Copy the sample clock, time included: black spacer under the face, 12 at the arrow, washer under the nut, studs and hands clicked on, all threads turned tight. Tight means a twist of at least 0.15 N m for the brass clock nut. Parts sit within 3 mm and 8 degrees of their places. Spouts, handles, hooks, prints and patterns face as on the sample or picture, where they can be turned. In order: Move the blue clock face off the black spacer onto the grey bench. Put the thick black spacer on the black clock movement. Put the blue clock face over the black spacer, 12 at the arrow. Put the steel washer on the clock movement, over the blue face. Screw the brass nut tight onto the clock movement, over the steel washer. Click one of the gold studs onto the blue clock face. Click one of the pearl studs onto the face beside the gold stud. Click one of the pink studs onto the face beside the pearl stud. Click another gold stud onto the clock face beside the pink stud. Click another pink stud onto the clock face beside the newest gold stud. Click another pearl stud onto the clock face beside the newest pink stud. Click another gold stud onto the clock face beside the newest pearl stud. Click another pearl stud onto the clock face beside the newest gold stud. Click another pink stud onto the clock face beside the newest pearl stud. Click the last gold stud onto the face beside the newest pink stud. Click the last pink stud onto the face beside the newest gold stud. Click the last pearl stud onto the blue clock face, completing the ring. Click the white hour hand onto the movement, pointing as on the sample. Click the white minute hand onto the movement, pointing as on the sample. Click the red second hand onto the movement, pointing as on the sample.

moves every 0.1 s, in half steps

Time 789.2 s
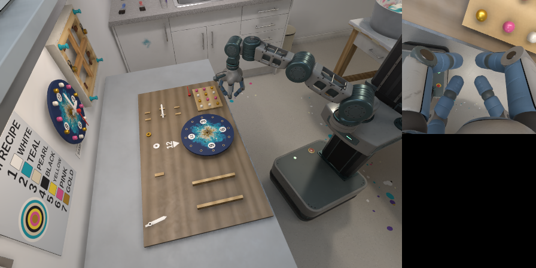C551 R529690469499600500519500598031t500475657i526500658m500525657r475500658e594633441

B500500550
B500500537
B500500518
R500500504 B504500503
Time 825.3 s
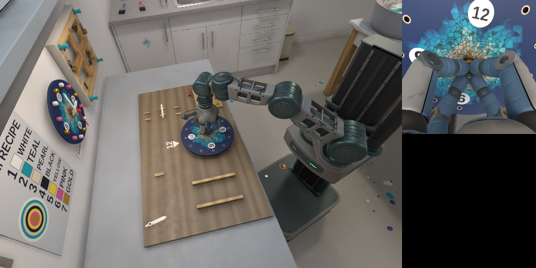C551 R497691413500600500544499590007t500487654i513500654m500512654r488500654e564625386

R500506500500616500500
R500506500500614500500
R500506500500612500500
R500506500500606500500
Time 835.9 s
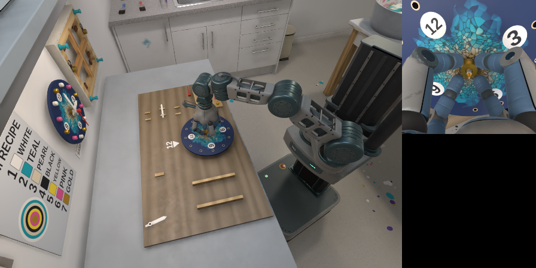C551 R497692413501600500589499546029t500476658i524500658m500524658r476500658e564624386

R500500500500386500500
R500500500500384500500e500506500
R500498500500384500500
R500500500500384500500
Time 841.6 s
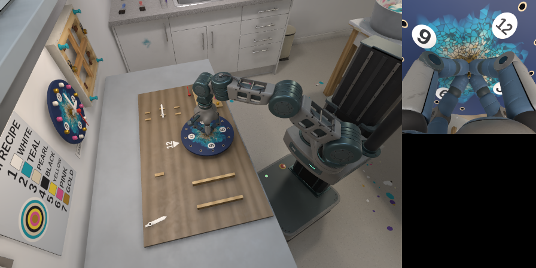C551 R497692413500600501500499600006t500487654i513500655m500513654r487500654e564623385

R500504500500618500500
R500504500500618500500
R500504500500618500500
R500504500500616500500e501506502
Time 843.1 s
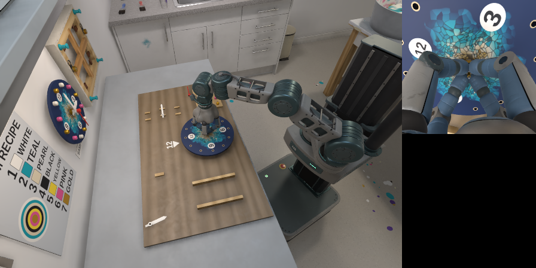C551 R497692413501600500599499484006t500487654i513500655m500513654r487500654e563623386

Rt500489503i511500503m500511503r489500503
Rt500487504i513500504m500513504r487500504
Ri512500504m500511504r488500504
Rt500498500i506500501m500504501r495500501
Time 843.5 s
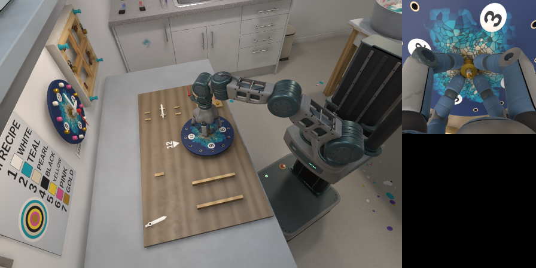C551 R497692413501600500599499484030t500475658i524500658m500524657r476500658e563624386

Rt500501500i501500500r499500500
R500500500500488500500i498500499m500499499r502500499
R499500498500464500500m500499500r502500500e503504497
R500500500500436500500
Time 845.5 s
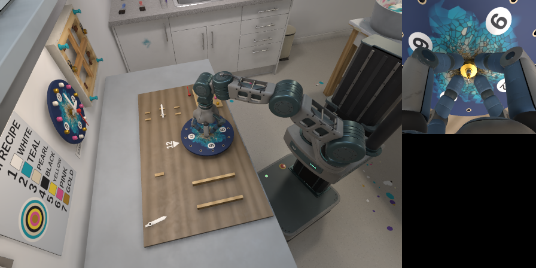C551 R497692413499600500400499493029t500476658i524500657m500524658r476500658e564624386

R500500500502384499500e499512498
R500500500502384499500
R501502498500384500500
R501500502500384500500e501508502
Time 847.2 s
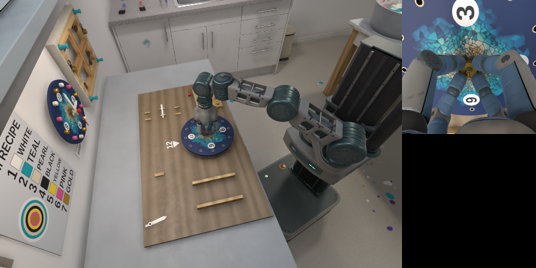C551 R497692413501600499582499442020t500480658i519500658m500519658r481500659e564630387

hold
Rt500507498m500492496
R499502498500514500500
R502506499500538500500t500502499i496500498
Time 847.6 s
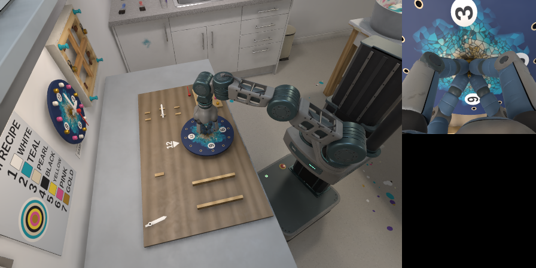C551 R497691413500600500578500437007t500487655i513500655m500513655r488500655e564629387

R502506499500566500500t500502499i496500498m500496498r504500498
R502506499499594498500t500502499i495500498m500495498r505500498e500496500
R500506500499612498500t500503499i494500497m500494497r507500497
R500506500499618498500t500504498i493500496m500493496r508500496
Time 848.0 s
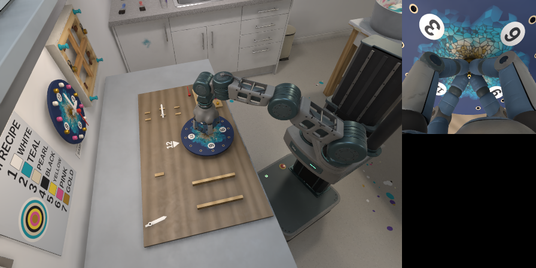C551 R497692413500600500521500402006t500487655i513500655m500513655r488500655e564628387

R502506499500620500500t500505497i492500495m500491495r509500495
R502506499500622500500t500506497i490500495m500490495r510500494
R502506499499622498500e501498498
R500506500498620499500t500507496i488500494m500488493r512500493
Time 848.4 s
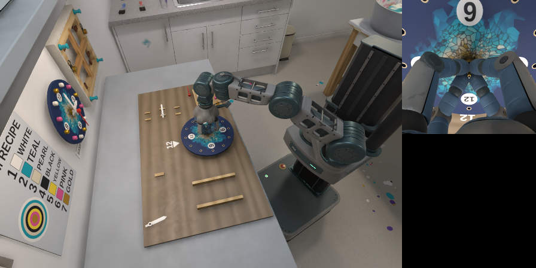C551 R497692413499600500448500415006t500487655i513500655m500512655r488500655e564625386

R500506500498620499500t500508496i487500493m500487492r513500492
R501506498500622500500i486500492m500486492r515500492e499498498
R499506498500622500500t500509495i485500491m500485491r516500491
R499506498500620500500t500510494i484500490m500484490r517500490
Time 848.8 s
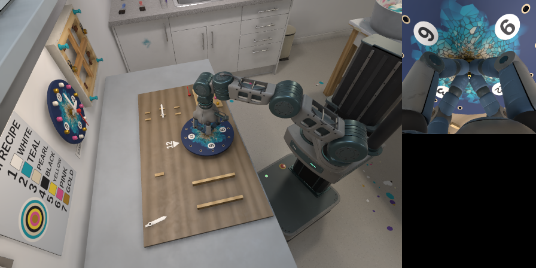C551 R497692413499600501400499496006t500488655i513500655m500512655r488500655e564624386

R499506498498620501500t500511494i483500490m500483490r518500489
R499506498498622501500i482500489m500482489r519500488e501502502
R499506498498622501500t500512493i481500488m500481488r520500487
R499506498500620500500t500513492i480500487m500479487r521500486
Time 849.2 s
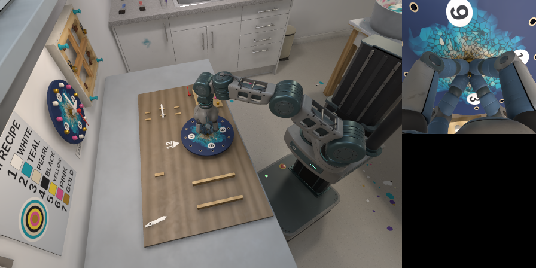C551 R497692413499600500425499566006t500488655i513500655m500512655r488500655e564624386

R499508498500620500500t500514492i479500486m500478486r522500485e499504498
R499508498498622501500i478500486m500477485r523500485
R500510500498622501500t500515491i477500485m500476484r524500484
R498510501500622500500t500516490i476500484m500475483r525500483e498502499
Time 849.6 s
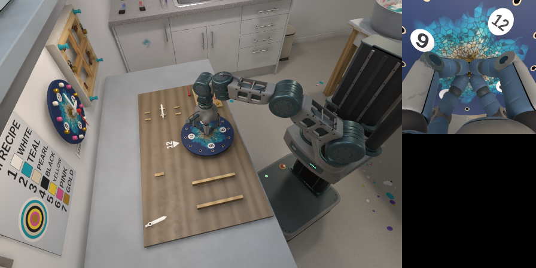C551 R497692413500600501511499599006t500488655i513500655m500512655r488500655e564624386

R498512501500622500500i475500483m500475482r526500482e496506501
R500512500500622500500t500517489i474500482m500474481r527500481e501512502
R500514500500622500500t500518489i473500481m500473481r528500480e501508502
R500514500500622500500
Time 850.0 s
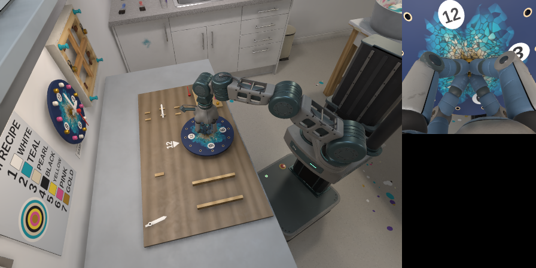C551 R497692413500600501583499557006t500488655i513500655m500513655r488500655e564624385

R500516500500612500500
R500516500500596500500
R500516500500576500500
R500516500499560498500
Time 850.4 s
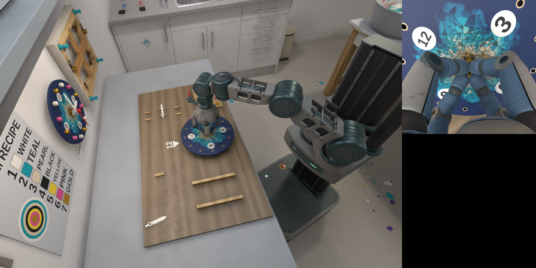C551 R497692413500600500600500499006t500488655i513500655m500513655r488500655e564624386

R501516502499542498500
R501516502499522498500
hold
hold
R501510502r527500481
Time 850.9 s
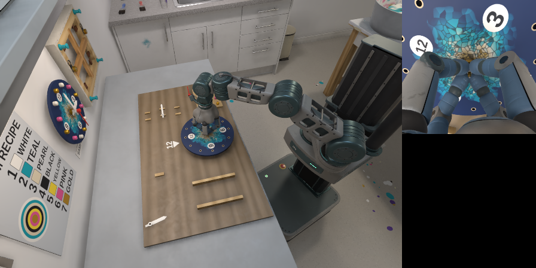C551 R497692413500600500599500487006t500488655i513500655m500513655r488500655e564624386

R501506502t500511493i481500487m500481487r519500487
Rt500499499i497500497m500497497r502500497
Rt500490502i509500502m500510502r489500502
R500504500t500488503i511500503m500512503r487500503
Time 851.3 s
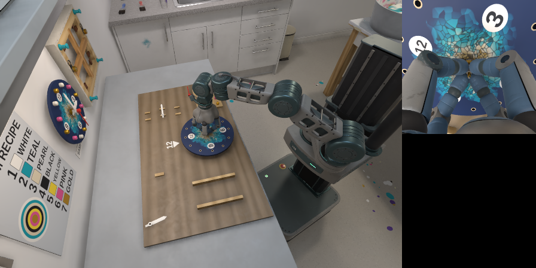C551 R497692413501600500599500486013t500483655i516500655m500515655r485500655e564624386

Rt500487504i513500504m500514504r486500504
R500502500t500494501i508500502m500507502
Rt500499501i502500501m500502501r498500501
Rt500502500i499500500m500499500r501500500
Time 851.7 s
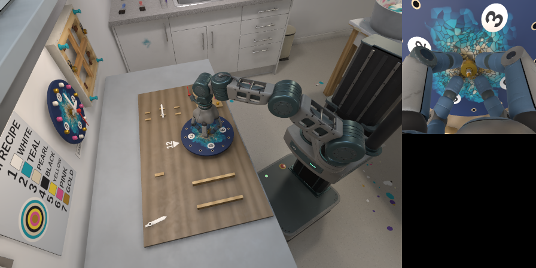C551 R497692413501600500599499485031t500475658i525500658m500525658r475500658e564624386

R500486500
R500462500
R497452520500490500500t500503499i496500499m500496499r504500499
R492458552500474500500t500507497i490500496m500490496r510500496
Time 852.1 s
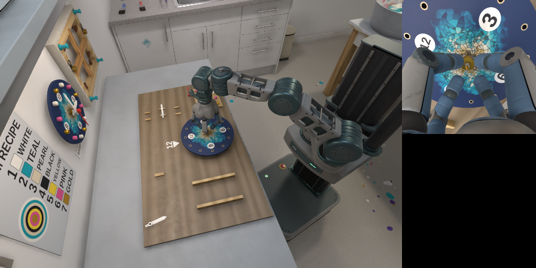C551 R497686414501600500599499487028t500477658i524500657m500524658r476500658e563621386

R487476585498456501500t500503498i496500498m500496498r504500498
R484496604498444501500t500499501i501500501m500501501r499500501
R484510613500440500500e455510563
R482514611500438500500
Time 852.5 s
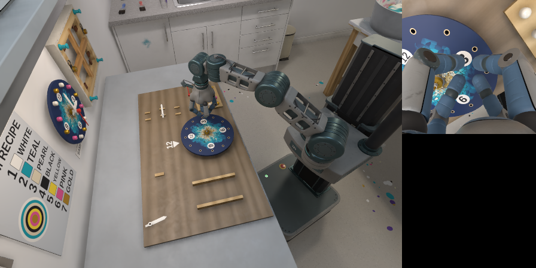C551 R494684437501600500596499530024t500478657i521500657m500521657r479500657e555623397

R482512611500438500500
R485514615501438502500
R484514611501440502500
R483512609501442502500
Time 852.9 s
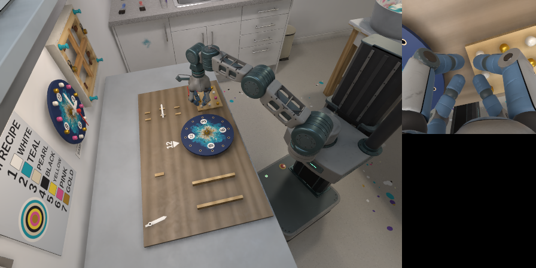C551 R490687460501600500574500568025t500478658i521500657m500522658r478500658e546626413

R485510594502448501500e469504567
R491510571502460499500e477494552
R496504543502476499500e484496532
R497500520500490500500e494500516
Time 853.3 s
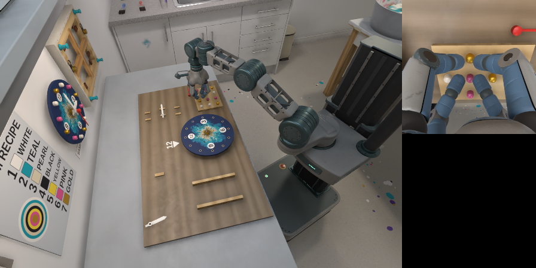C551 R488689474501600500555499584025t500478658i522500657m500522658r478500658e541627425

R499496502501498502500
hold
hold
R498514501
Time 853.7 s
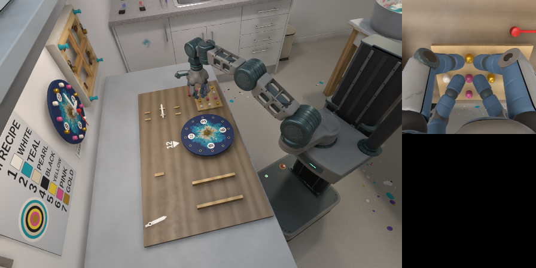C551 R488689474500600500554500584025t500478658i522500657m500522658r478500658e541627425

R500528500
R500536500
R502536499
R502532499
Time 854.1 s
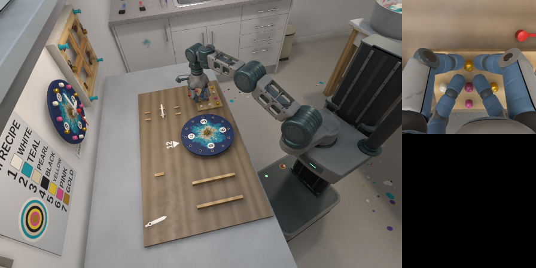C551 R488696474500600500555500584025t500478658i522500657m500522658r478500658e541629425

R501524498
R499514498
hold
hold
R501502502t500505500i495500500m500495500r505500500
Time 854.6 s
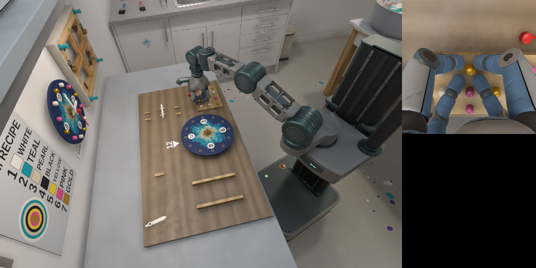C551 R488698474500600500554500584024t500478657i522500657m500522658r478500657e541630425

R499502504
Rt500505500i495500500m500495500r505500500
Rt500505500i495500500m500495500r505500500
Rt500505500i495500500m500495500r505500500
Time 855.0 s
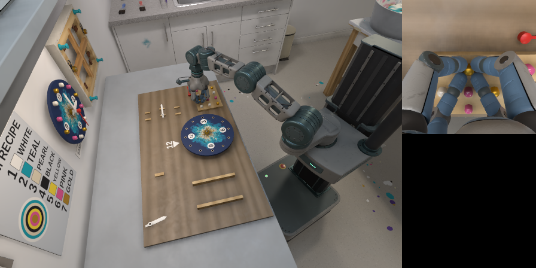C551 R488698474500600500555500584014t500484658i516500658m500517658r483500658e541630425

Rt500501500i495500500m500499500r501500500
R500504500t500503498i496500497m500495497r505500497
Rt500505496i492500495m500491495r509500495
hold
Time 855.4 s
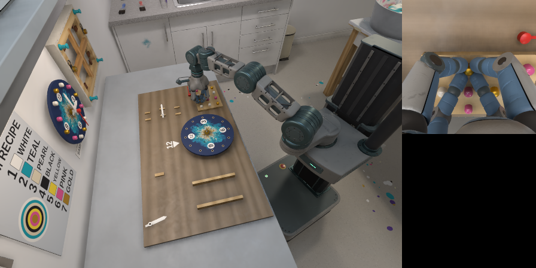C551 R488698474500600500555500584012t500485658i515500658m500516658r484500658e541630425

R500500500m500492496r508500496
R500488500t500505498
R499474498
R498458486
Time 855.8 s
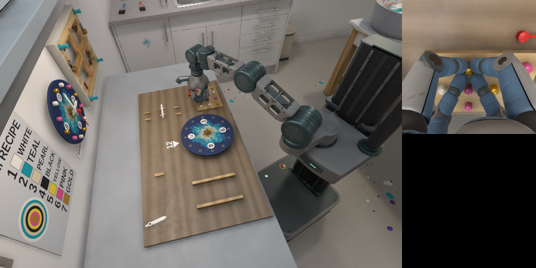C551 R488696474500600500555500584011t500485657i515500657m500515657r485500657e541629425

R493454467
R483464434
R477478405e503492437
R474486389
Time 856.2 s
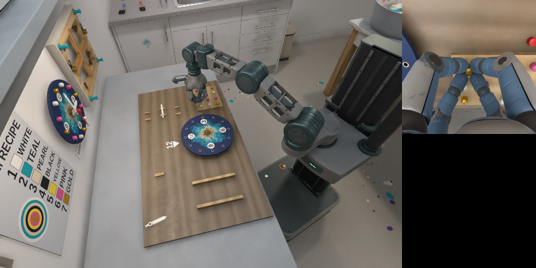C551 R485688462500600500555500584011t500485657i515500657m500515657r485500657e542626417

R474488387
R473488389
R473488389
R472488387
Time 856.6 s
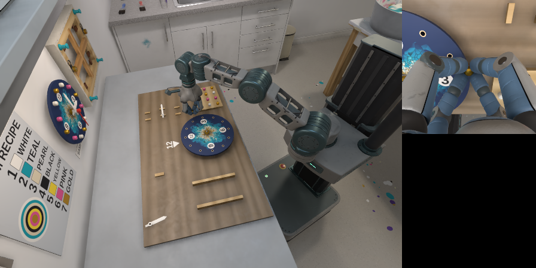C551 R479686438500600501555499584011t500485657i515500657m500515657r485500657e542624403

R473488389e497480447
R474488393e500484448
R475488399
R480490416
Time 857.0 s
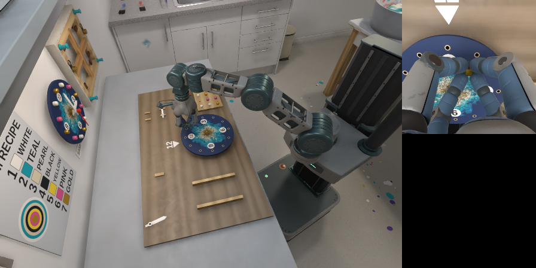C551 R475684418500600501555499584011t500485657i515500657m500515657r485500657e542621391

R485492442
R492494471
hold
hold
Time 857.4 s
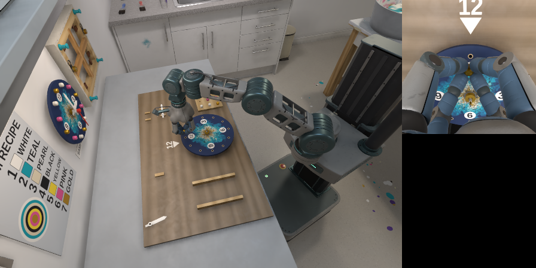C551 R472682407500600501554499584011t500485657i515500657m500515657r485500657e541621388

hold
hold
R501516502
R499530504
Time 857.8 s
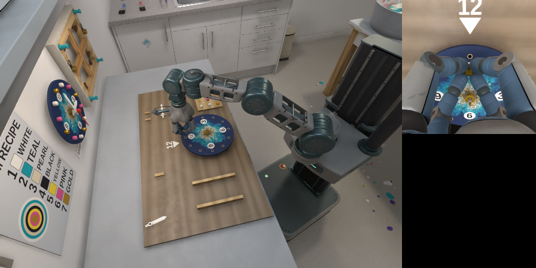C551 R472683407500600500555500584011t500485657i515500657m500515657r485500657e541622388

R501538504
R501538502
R500532500
R500524500
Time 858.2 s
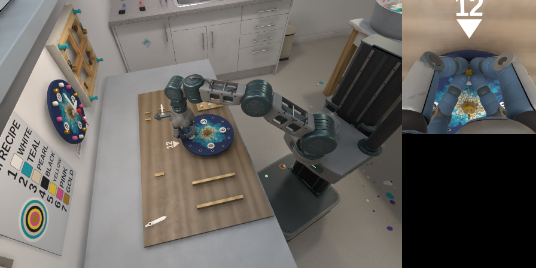C551 R472690408500600500554500584011t500485657i515500657m500515657r485500657e541624388

R500512500
R500504500
hold
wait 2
R500496500t500512494i481500489m500481489r519500489
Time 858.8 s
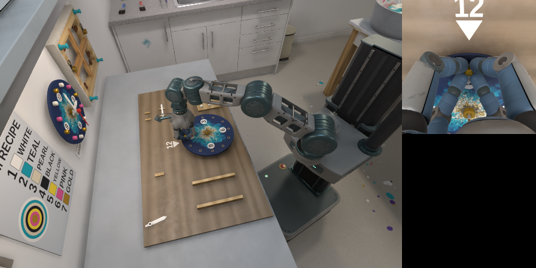C551 R472693408500600500555500584011t500485657i515500657m500515657r485500657e541625388

Rt500522486i466500475m500466475r534500475
R500496500t500531477i456500460m500455460r545500460
R502500501t500530478
R504508501t500526482i461500467m500460467r540500467
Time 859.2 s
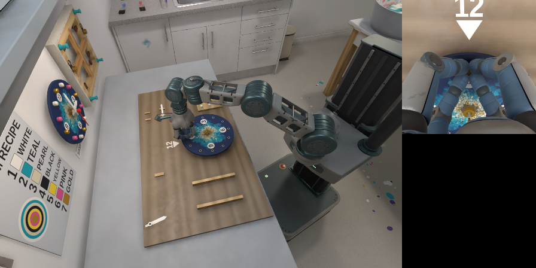C551 R472692408500600500554500584006t500488655i512500656m500513656r487500656e541624388

R506518500t500522486i465500473m500465472r535500473
R507526502t500519489i469500478m500469478r531500478
R509534502t500515492i474500483m500474483r526500483
Rt500513493i479500487m500479487r521500487
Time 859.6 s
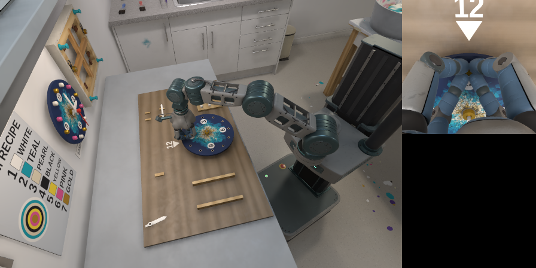C551 R472693408498600501554500584007t500487656i513500656m500513656r487500656e542624388

R509532502t500510495i484500491m500484491r516500491
Rt500507497i488500494m500489494r511500494
Rt500505498i492500496m500492496r508500496
Rt500504499i493500497m500494497r506500497
R507518502t500502500i496500499m500497499r503500499
R502498501t500501500i499500500m500499500r501500500
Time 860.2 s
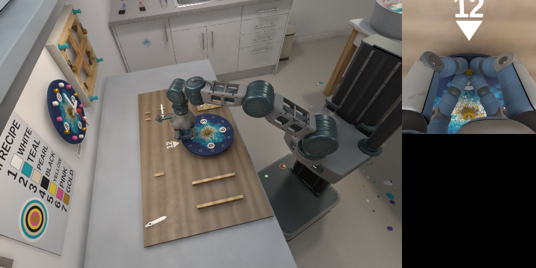C551 R472693408499600501554500584011t500485657i515500657m500515657r485500657e542624388

R505476509t500498500i502500500m500502500r498500500
R509458524t500496499i504500499m500504499r496500499
R519460551t500496499m500505500r495500500
R526486582t500496500i505500500m500505500r495500500e512496536
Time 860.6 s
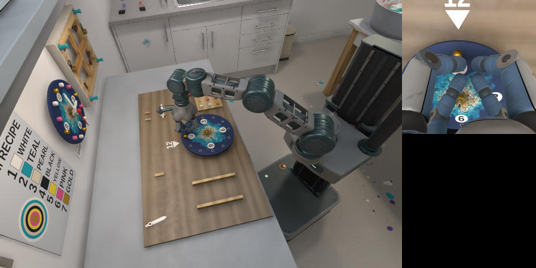C551 R475686415500600500555500584018t500481656i518500656m500518656r482500656e543621390

R533506603t500497501m500504501r496500501
R535512609i503500501
R535512609t500498501m500502501
R535512607
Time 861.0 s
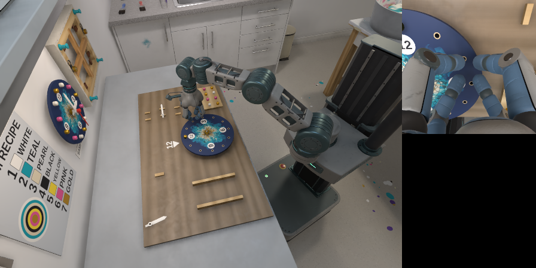C551 R482689438500600500555500584024t500478657i521500657m500521657r479500657e545622401

R535512607
R537512606e505514555
R534518596
R525528574
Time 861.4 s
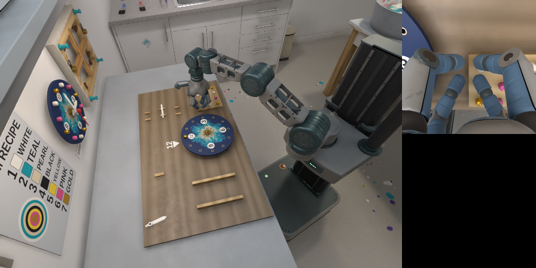C551 R489692459500600500555500584025t500478658i522500657m500522657r479500657e546624413

R513534546
R505536519
R501528504
hold
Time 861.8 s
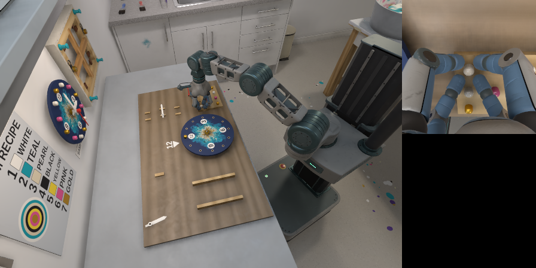C551 R490698463500600500554500584025t500478657i522500657m500522657r479500657e545626417

hold
R500502500t500505500i495500500m500495500r504500500
hold
R502504499t500505500m500495500
Rt500505500i495500500m500495500r504500500
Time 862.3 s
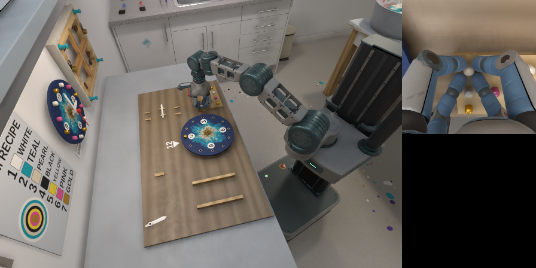C551 R490698463500600500554500584016t500482658i517500657m500517657r482500657e545626417

Rt500505500i495500500m500495500r504500500
Rt500506500i495500500m500497500
Rt500503499i499500500m500498499r501500500
Rt500505497i495500497m500493496r505500497
